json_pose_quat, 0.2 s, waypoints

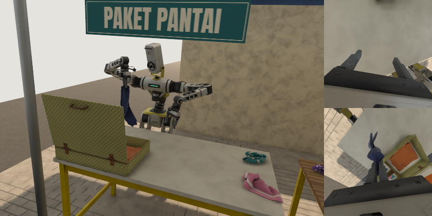R 426 -131 436, 6 8 -99, 50 86 10, 8. L 403 265 173, 12 -22 -97, -50 -86 14, 90. Base. Camera 2054 746 808, -91 -31 -28, -34 94 6
{"right": {"position": [0.426, -0.131, 0.436], "rotation": [0.018, 0.258, 0.965, 0.047], "gripper": 0.008}, "left": {"position": [0.403, 0.265, 0.173], "rotation": [0.094, 0.959, -0.251, 0.089], "gripper": 0.090}, "base": [0.000, 0.000, 0.000]}

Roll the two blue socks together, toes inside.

{"right": {"position": [0.431, -0.131, 0.448], "rotation": [0.026, 0.312, 0.947, 0.067], "gripper": 0.006}}
